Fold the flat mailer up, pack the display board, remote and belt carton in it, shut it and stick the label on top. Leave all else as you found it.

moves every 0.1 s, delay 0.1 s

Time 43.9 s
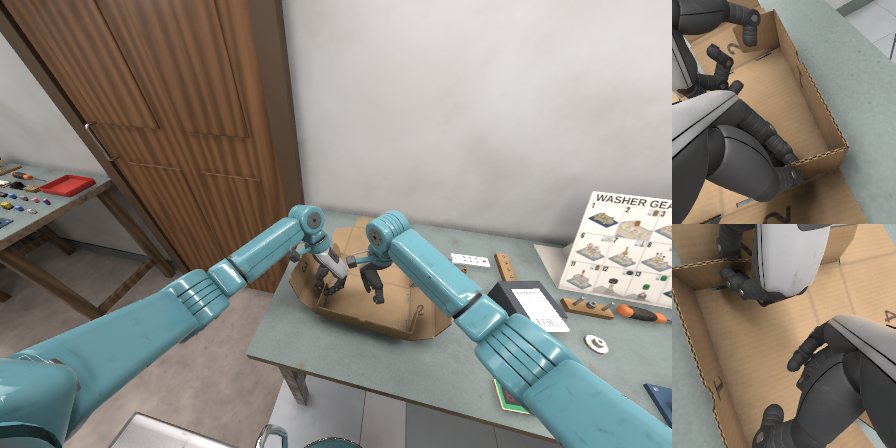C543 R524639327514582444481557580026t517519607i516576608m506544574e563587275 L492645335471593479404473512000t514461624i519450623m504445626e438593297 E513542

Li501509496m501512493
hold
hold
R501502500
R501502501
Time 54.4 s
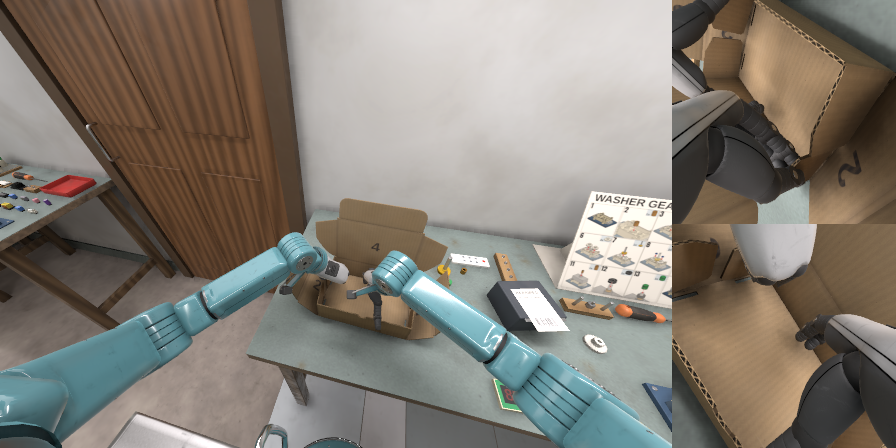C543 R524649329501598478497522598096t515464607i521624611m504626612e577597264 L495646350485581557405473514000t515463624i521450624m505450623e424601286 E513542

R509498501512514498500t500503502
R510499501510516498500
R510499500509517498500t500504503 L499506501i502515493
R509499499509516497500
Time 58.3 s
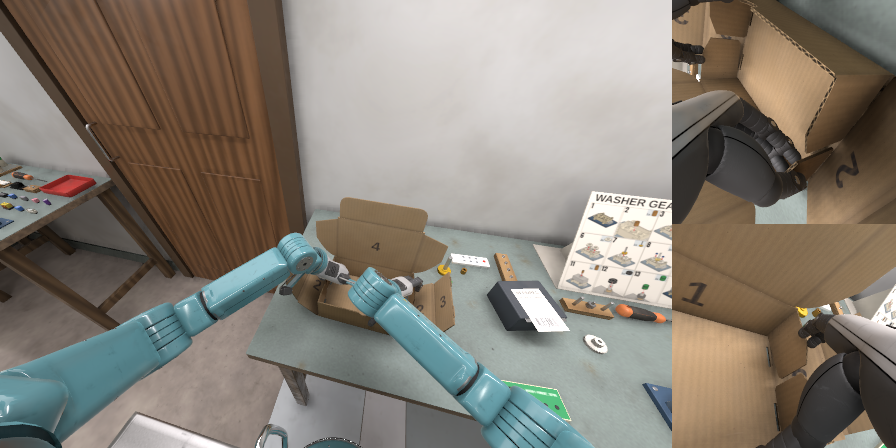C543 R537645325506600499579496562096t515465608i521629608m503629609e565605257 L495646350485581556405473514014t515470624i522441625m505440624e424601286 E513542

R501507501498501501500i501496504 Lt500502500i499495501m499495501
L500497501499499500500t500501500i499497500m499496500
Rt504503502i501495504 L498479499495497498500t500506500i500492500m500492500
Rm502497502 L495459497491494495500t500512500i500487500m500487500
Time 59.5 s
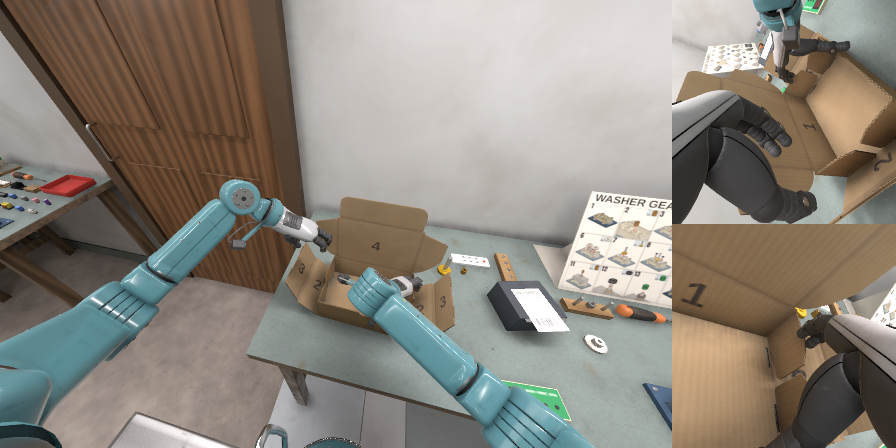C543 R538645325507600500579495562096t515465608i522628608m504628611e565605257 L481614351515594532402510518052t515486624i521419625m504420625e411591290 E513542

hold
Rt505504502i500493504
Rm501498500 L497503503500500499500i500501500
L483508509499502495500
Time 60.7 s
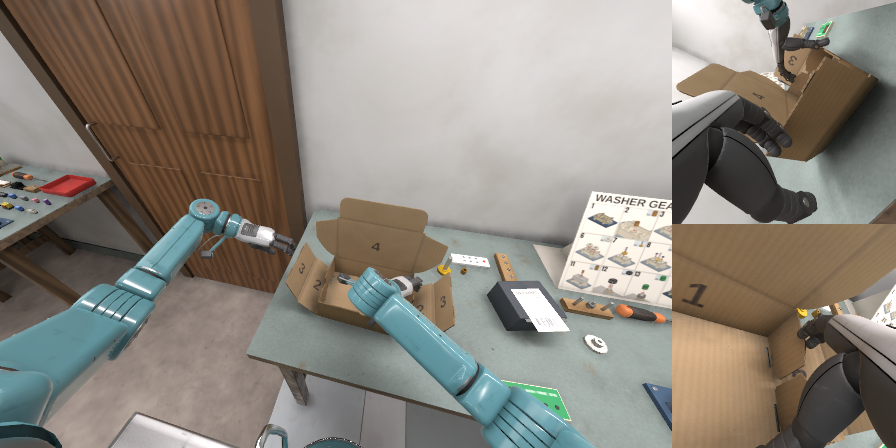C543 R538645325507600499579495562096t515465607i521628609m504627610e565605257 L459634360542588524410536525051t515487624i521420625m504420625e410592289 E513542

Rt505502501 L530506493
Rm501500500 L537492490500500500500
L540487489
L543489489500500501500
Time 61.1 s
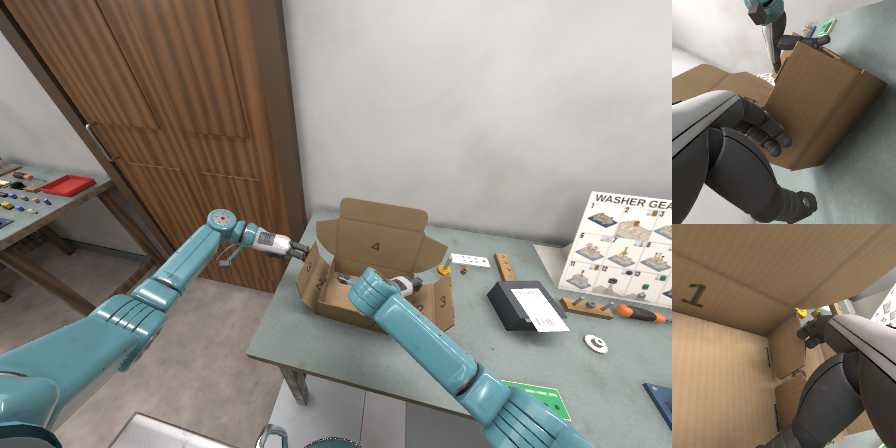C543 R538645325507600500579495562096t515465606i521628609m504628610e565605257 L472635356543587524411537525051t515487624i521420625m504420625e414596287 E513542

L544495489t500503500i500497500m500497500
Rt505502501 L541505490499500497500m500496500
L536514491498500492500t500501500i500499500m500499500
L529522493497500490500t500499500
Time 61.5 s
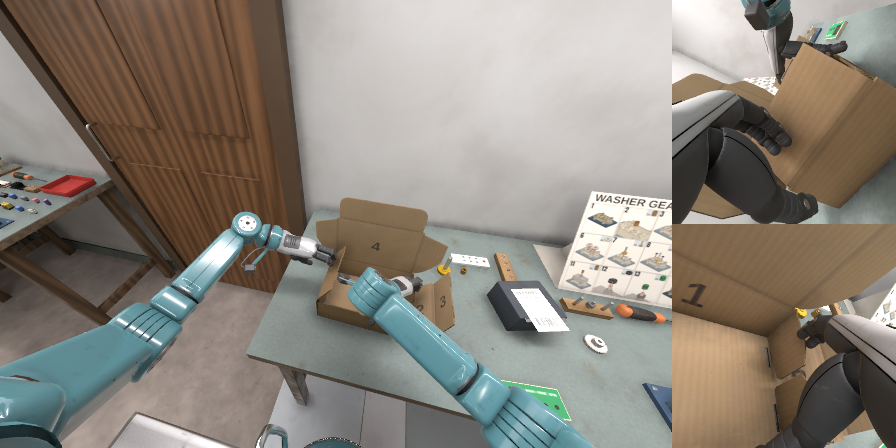C543 R538645325507600500579495562096t515465606i521628609m504628610e565605257 L491636351546586523412541524055t515489624i521420625m504417625e422602285 E513542

Rt505501501 L524526495498500492500t500496500i500502500m500502500
Ri501492504 L515524497500500502500t500494500i500503500m500505500
L506518499503500513500t500492500i500506500m500507500
Rt504502501 L500513502505500518500t500496500i500499500m500510500
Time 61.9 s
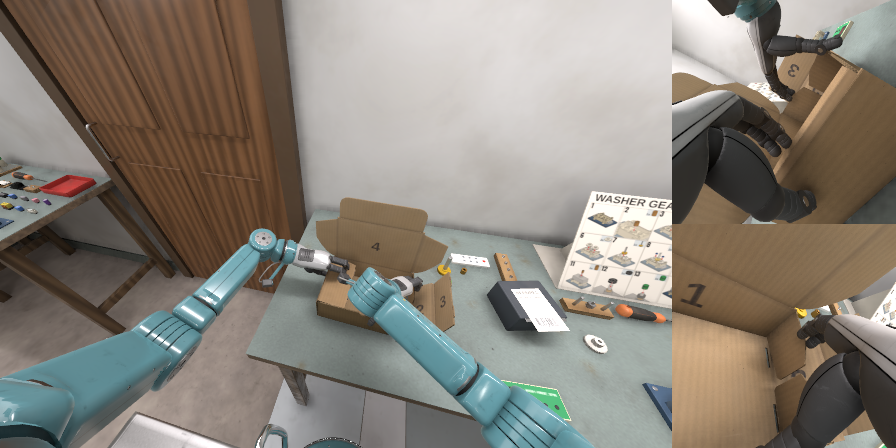C543 R538645325507600500579495561096t515464606i521627609m504628610e565605257 L498644349545586523412540524046t515483624i521423625m504423625e427604284 E513542

L498513502506500519500t500502500m500505500
L499512502505500520500t500501500i501499500m500499500
L500511502505500517500t501494499i500505500m500501499
Rt503502501 L501508502509498507500
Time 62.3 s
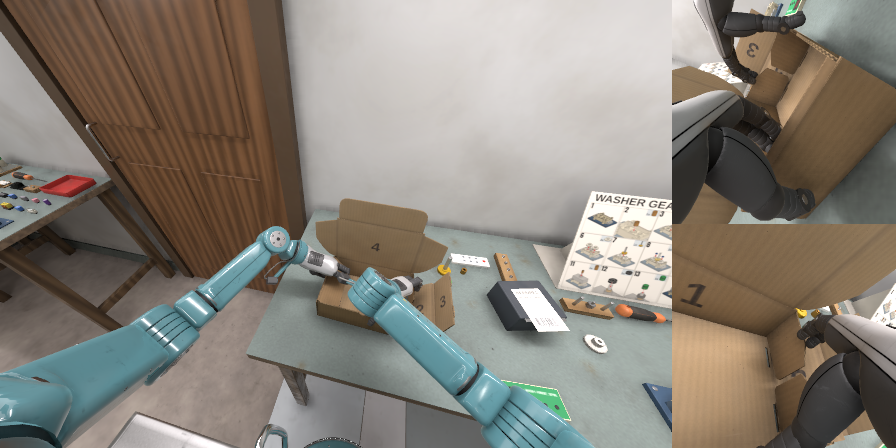C543 R538645325507600500579495562096t515464606i521627609m504628610e565605257 L497648350523593529405515526045t515483624i521421625m504425625e426602286 E513542

L500505503511497497500m500502500
L499502503508498495500t500497500i500504500m500502500
Ri502494505 Lt500497500m500502500
Rt503502501 L500501502i500504500m500502500
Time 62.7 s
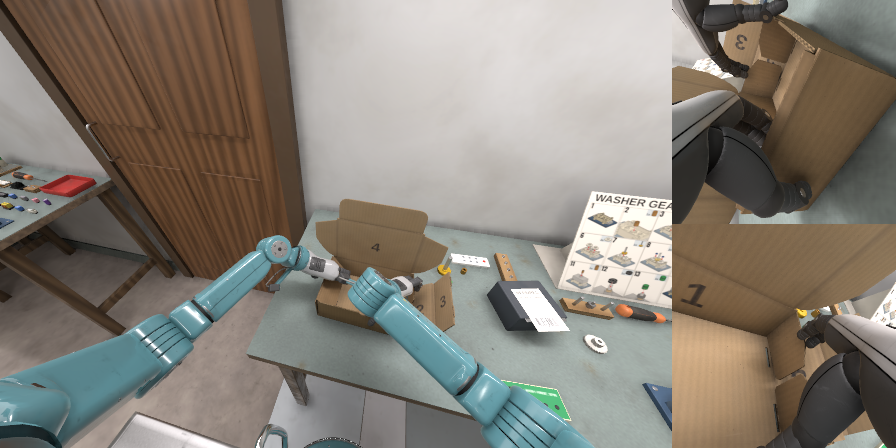C543 R538645325507600500579495561096t515464606i521627609m504628610e565605257 L497650350523588541404513525034t516476623i521425625m504428625e424604282 E513542

Lt500497500i500504500m500502500
L500501502500499499500t500496500i500505500m500503500
L501502503505498496500t500494499i500506499m500503500
Ri502493504 L501503504511497492500t500493499i500507499m500504500
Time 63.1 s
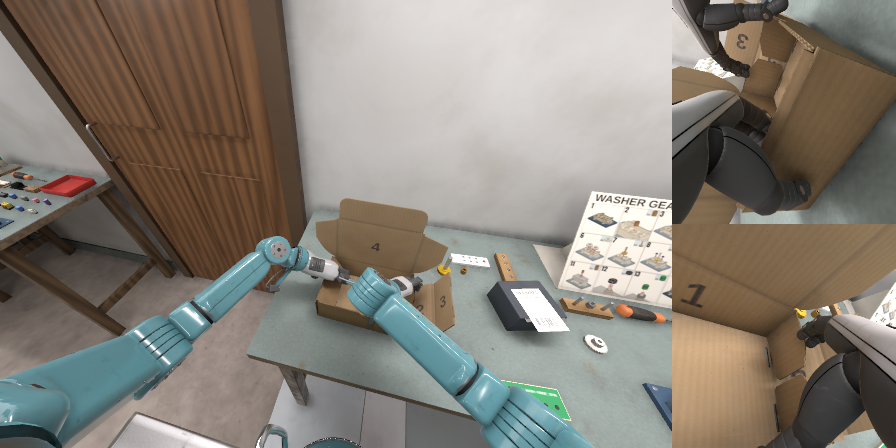C543 R538645325507600500579495561096t515464606i521627610m504629610e565605257 L497649351523588542404514524031t516474624i521427625m504430625e424605282 E513542

L501504503513496490500t500491499i500507499m500504500
Rt503501500i502493503 L502504504514496490500t500490498
Ri502494503m500499500 L503504504514496490500t500489497i500506499m500504499
Ri502494503 L503504505514496490500t500488497i500506499m500505499
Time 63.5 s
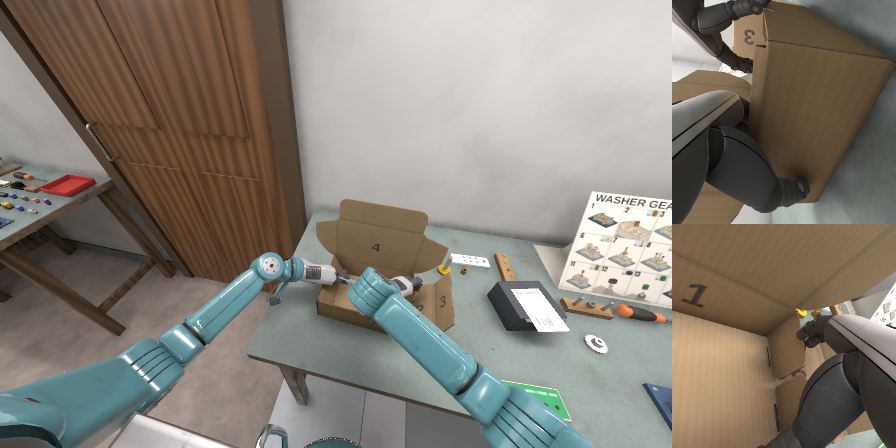C543 R538645325507600499579495561096t515465606i521627609m504628610e565605257 L497650353533572561405524523022t516471623i521433625m504434625e423610271 E513542

L501506504509497494500t501488497i499506499
R501507499i502495503 L500509502504499499500t501487497i499505499m500505499
L499511502501500501500t502488497i500505499m500506498
L498514502500501502500t503487497i500506499m500507498
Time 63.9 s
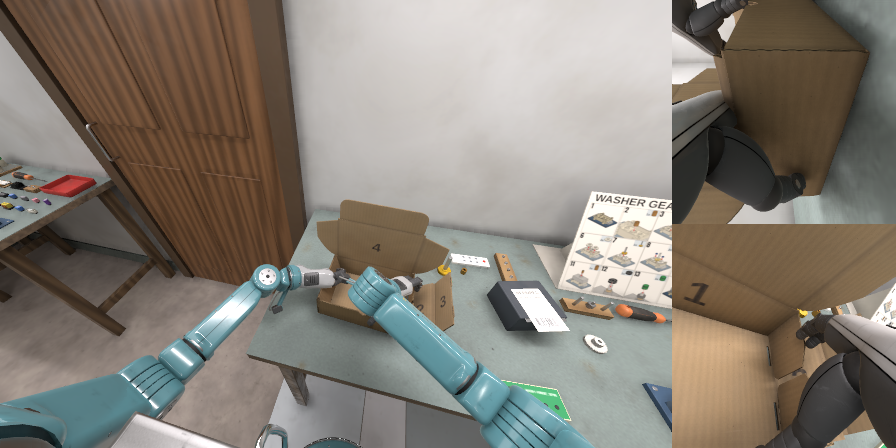C543 R538645325506600499579496561096t516465606i522627609m504628610e564605257 L497651354534565568406526522015t514466623i521437624m504436625e424611268 E513542

Rt501500500i500496503 L497514502500501502500t502487496i500508498
L497514502t503486495i500509497
Lt503485495i500510497m501507498
L497512502t504485495m501508498
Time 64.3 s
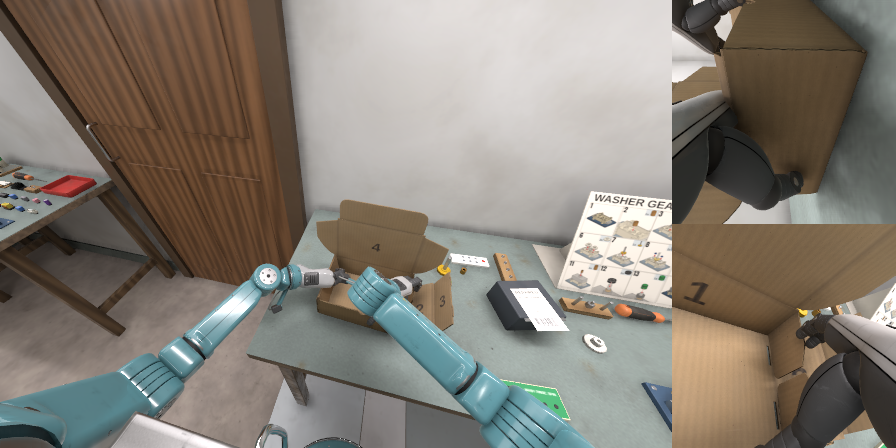C543 R537645325506600499579496561096t516464606i522627609m504628610e564605257 L496652354532566568405524521011t513464622i521439624m504437624e424611269 E513542

Ri499496503 L497507502t504484495i499510497
Rt500500499 L497502502t504483494m500508497
L498501502t504482493i499511496m500509497
Rt500500499m500501500 L498501502t504481492i499513495m500511496
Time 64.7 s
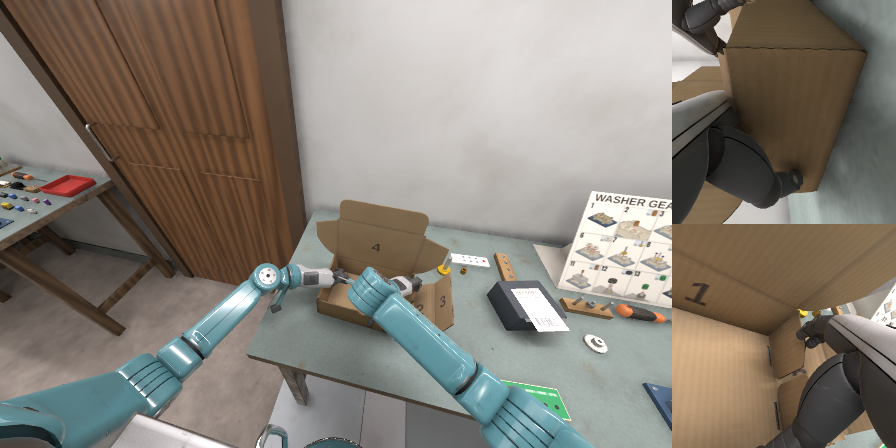C543 R537645325506600499579495561096t515464606i521627610m504628610e564605257 L496651354532566568405524521009t514463622i521440624m504437625e423611269 E513542

Ri500496502
Lt503479492i499514495
Ri500497502 L498505502t503478491i500515495m501511496
L498508502
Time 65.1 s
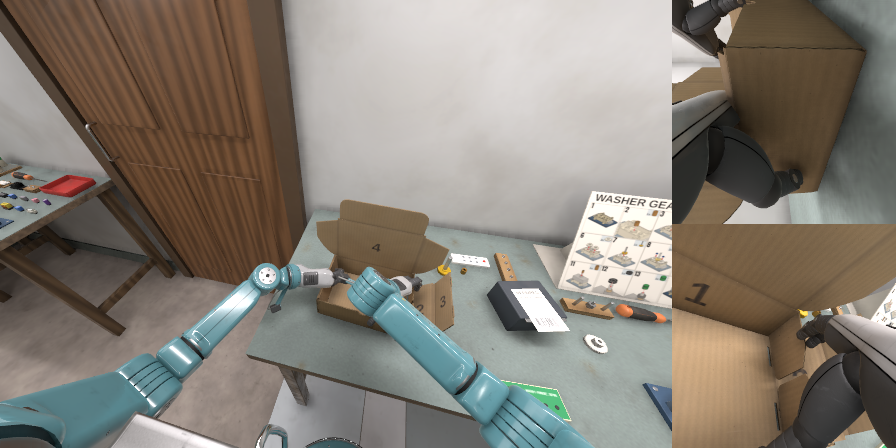C543 R537645325506600499579495561096t514464606i521627609m504629610e564605257 L496651354532566568405524522008t514462622i521440624m504438625e423611269 E513542

Rm500499500 L498512502t504477489i499515493m500512495
Ri500497502 L498515502t504476489i499515493m500512495
L498515502t505475488
L498515501502502500500
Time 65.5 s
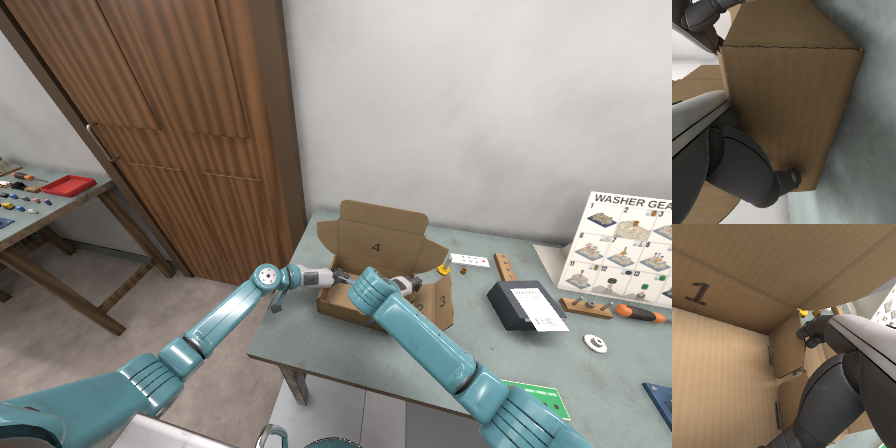C543 R537645326506600499579496561096t514465606i522627609m504628610e564605258 L496652355531567568405524520004t513461622i522444623m504440625e424611270 E513542

Rt501499499 Lt506475488i498513494
hold
Lt505476489
Rt501499499 L498516501t505482493i500509497m500508497
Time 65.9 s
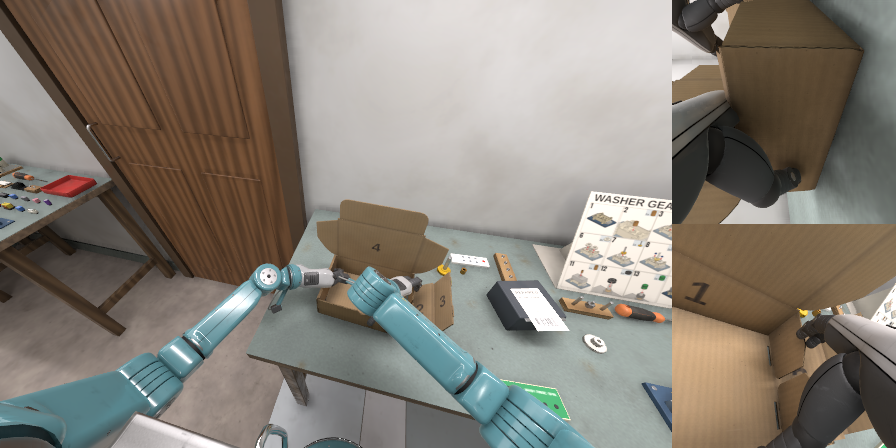C543 R537645326506600499579496561096t515464606i522627609m504628610e564605258 L496652355531566568405523520004t513461622i520444623m504440625e423611270 E513542

Lt504486495i501506498m500506498
Ri499497501 L498517501t503489496i500505498m500505498
Lt503491497i500503498
Lt503492498i500503499m500504498
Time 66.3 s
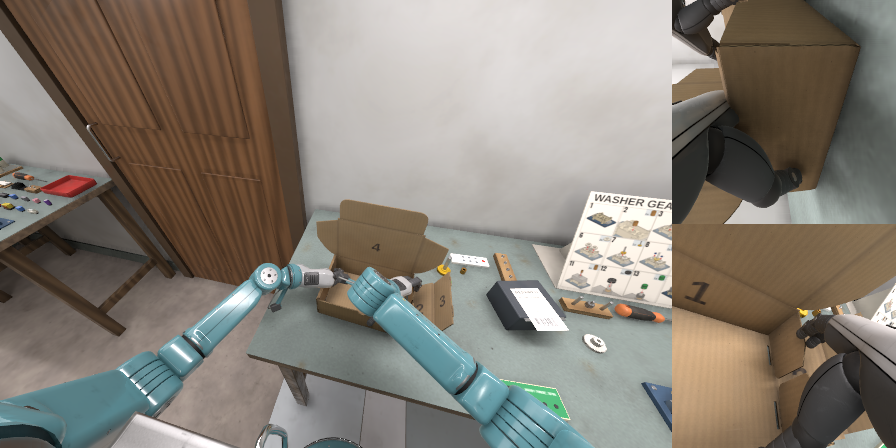C543 R537645326506600499579496562096t515463605i522628609m504628610e564605258 L495652355530566569405520522005t514462622i521443623m504440625e423611270 E513542

Ri498497502 Lt502493498i500502499
L498516501
Lt503494498i500501500m500503499
Rt501501501
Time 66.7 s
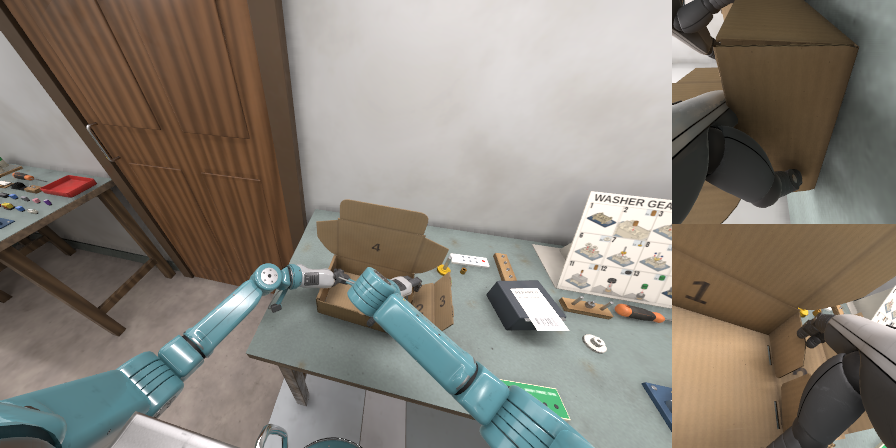C543 R537645325506600499579496562096t515463605i522628608m504628610e564605258 L496652355530566569405521522006t513462622i521443623m504440625e423611270 E513542

Ri497496503 Lt503494499
Rt501502501m501500501 Lt503492498i500503499m500504499
L498511501t504481493i499509496m500508497
L498507501t506473487i499515493m500511495
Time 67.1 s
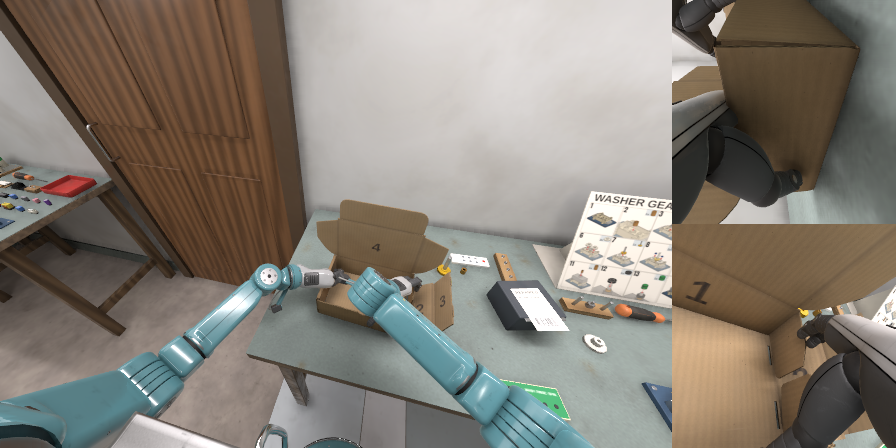C543 R537645325506600499578496562096t515463605i521628609m504629610e564605257 L496652355531566568405522521006t513462622i521443623m504440625e424611270 E513542

L498502501t506473487
Rm501499501 L499498501t507472486i499516493m501513495
L499498501
Rt502502501 L499498501
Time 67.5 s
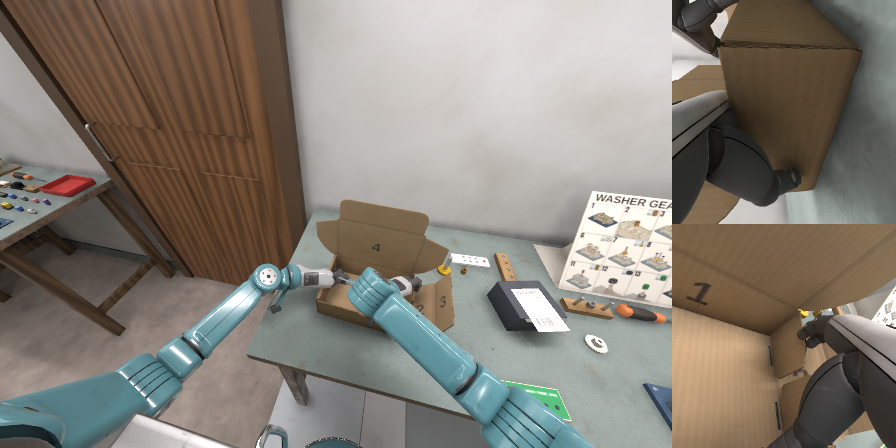C543 R537645325506600499579495562096t514464605i520627609m504629611e564605257 L496652354531567568405523521004t513461622i520444623m504441625e423611268 E513542

Ri499496502 Lt506471486
hold
Rm502498500 L499502502
L499505502
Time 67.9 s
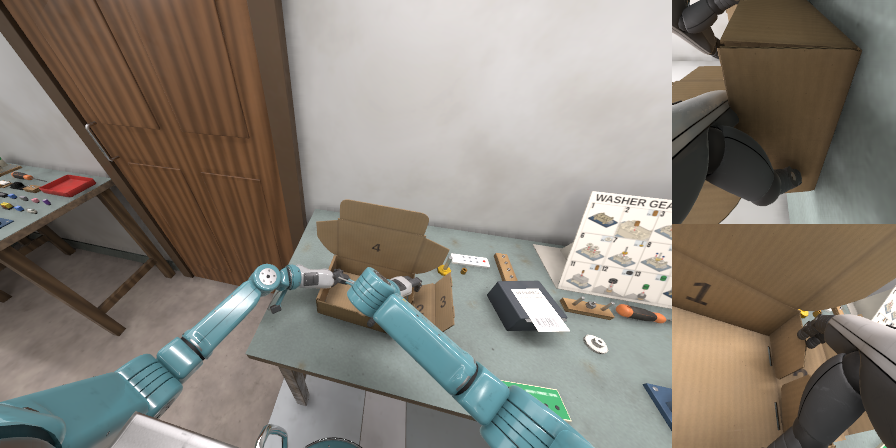C543 R537645325506600499579496562096t514464605i521627609m504629611e564605257 L496652354531566568405523521004t513461622i520444623m504441626e423611268 E513542

L498509502
Rt503502501 L498512502
L498513501
hold
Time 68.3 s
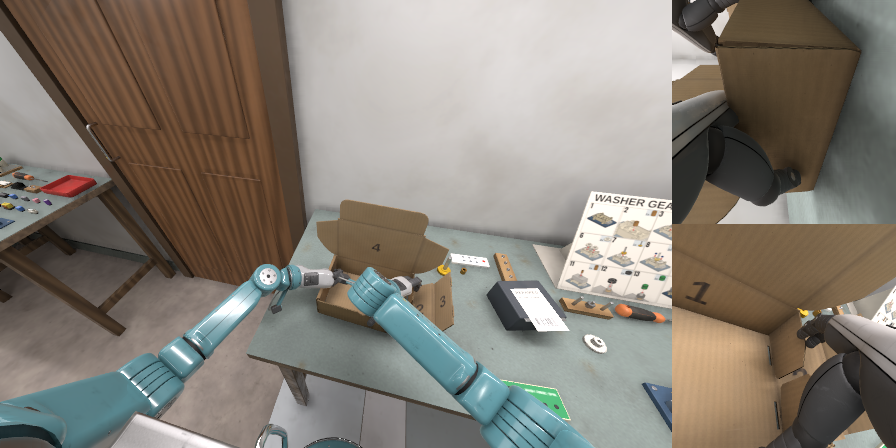C543 R537645325506600499579496562096t515464606i521627609m505628610e564605257 L496653355531567568405524520004t512461622i520444623m504441625e424611269 E513542

hold
L498514502t507474488i500514494m501512495
L498515502t506480492i500511496m500510496
L498516502t505483494i501508497m500508497
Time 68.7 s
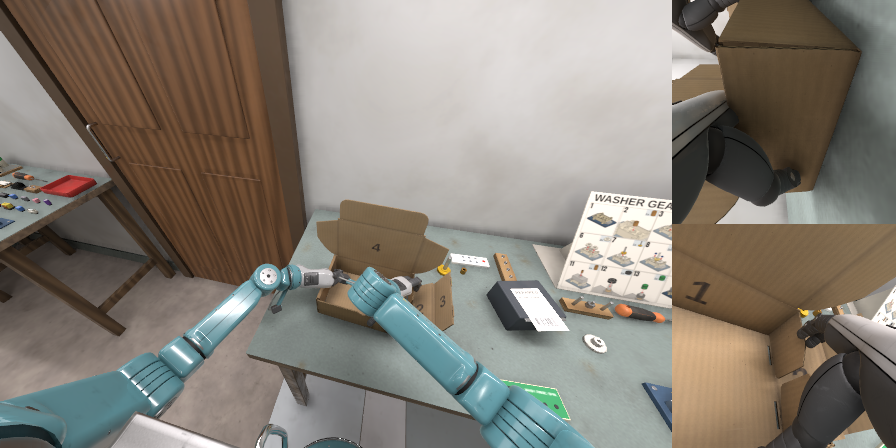C543 R537645325506600499579496562096t515464606i521628609m505628610e564605257 L496653355531567568405524520004t512461622i520444623m504441626e424611270 E513542

Ri498496503m500499501 Lt505486495i501506498m500507497
Rt501502501 L498517502t505488496i500505498
Lt505489496i500504498m500506497
Lt504490497i500503499
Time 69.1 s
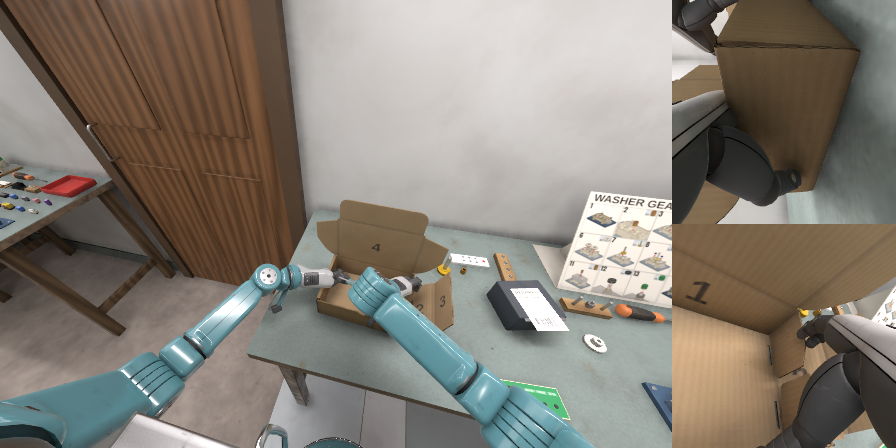C543 R537645325506600499578496562096t515464606i521628609m504628610e564605258 L496653355531566568405523521005t512462623i521444623m504441625e424611270 E513542

Lt504491497m500505498
L498517501i499503499
Lt504492498
Li500502499
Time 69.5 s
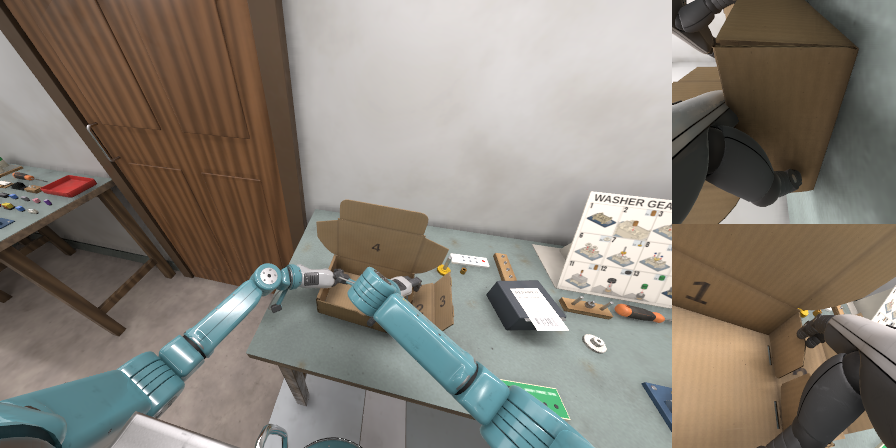C543 R537645325506600499578496562096t515464606i521628609m504628610e564605258 L496653355531566568405522522005t512462623i521444624m504440625e424611270 E513542

hold
hold
hold
Rm500498501
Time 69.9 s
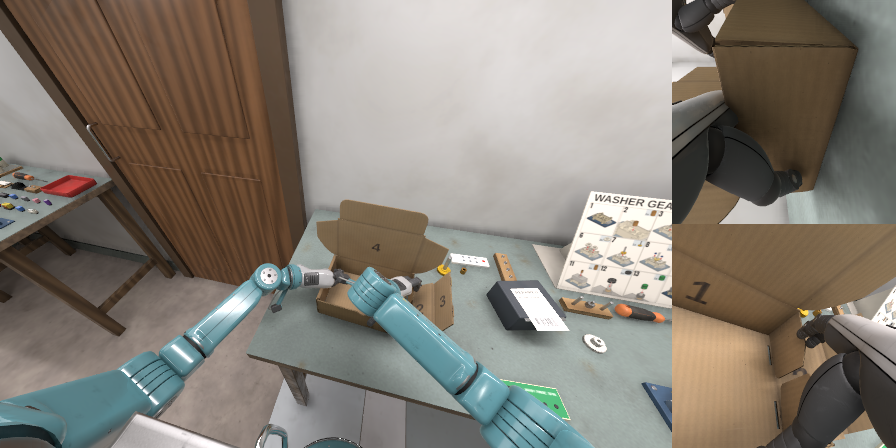C543 R537645325506600499579496562096t515464606i521628609m504628610e564605258 L496653355531566568405522522006t513463623i521444623m504440625e424611270 E513542

R504502500499499501500t501499499i498498500m500501498 L498514501t502495499i500501500m500503499
R509489498503493500500i498499500 L499510501500501499500t500499500i500501500m500501500
R514476496505487500500i498500499m500502498 L500504501500502500500t500501500i500499500m500499500
R515470495504484501500t500499500i500503498 L501498501501502501500t500502500i500499500m500499500
